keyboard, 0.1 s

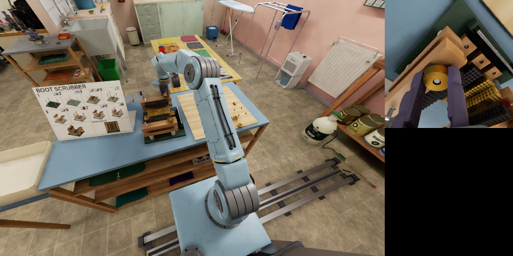R -153 516 668, 0 100 0, 95 0 -32, 27. Base. Head -19 52. Camera 664, 0 78 62, 100 0 0

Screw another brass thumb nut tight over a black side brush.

> a1 s2 e7 x27
